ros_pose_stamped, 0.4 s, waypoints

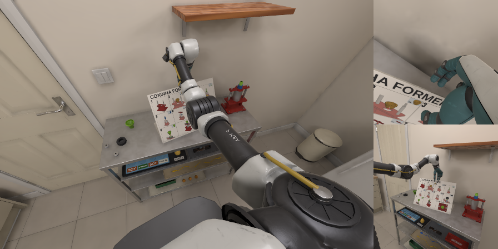R 685 -328 277, -15 3 -99, 97 -17 -15, 50, tips 15 14 124, 24 79 125, 6 79 125, -10 39 64, -22 40 58. Base. Head -27 48. Camera 64 -40 698, 59 -30 -75, -45 -89 0
pose: {position: {x: 0.6849, y: -0.3284, z: 0.2772}, orientation: {x: -0.764, y: -0.640, z: 0.048, w: 0.058}}
gripper: {position: 0.0498}
thumb: {thumb_x: 0.0149, thumb_y: 0.0145, thumb_z: 0.1242}
index: {index_x: 0.0237, index_y: 0.0793, index_z: 0.1255}
middle: {middle_x: 0.0057, middle_y: 0.0793, middle_z: 0.1253}
ring: {ring_x: -0.0098, ring_y: 0.0394, ring_z: 0.0645}
little: {little_x: -0.0218, little_y: 0.0397, little_z: 0.0580}
base: {forward: 0.0000, left: 0.0000, turn_left: 0.000}
head: {pan: -0.471, tilt: 0.838}

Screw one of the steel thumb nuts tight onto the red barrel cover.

pose: {position: {x: 0.6846, y: -0.3279, z: 0.2969}, orientation: {x: -0.765, y: -0.641, z: 0.041, w: 0.053}}
gripper: {position: 0.0501}
thumb: {thumb_x: 0.0150, thumb_y: 0.0144, thumb_z: 0.1242}
index: {index_x: 0.0240, index_y: 0.0786, index_z: 0.1254}
middle: {middle_x: 0.0057, middle_y: 0.0799, middle_z: 0.1254}
ring: {ring_x: -0.0098, ring_y: 0.0396, ring_z: 0.0652}
little: {little_x: -0.0208, little_y: 0.0397, little_z: 0.0589}
base: {forward: 0.0000, left: -0.0001, turn_left: 0.000}
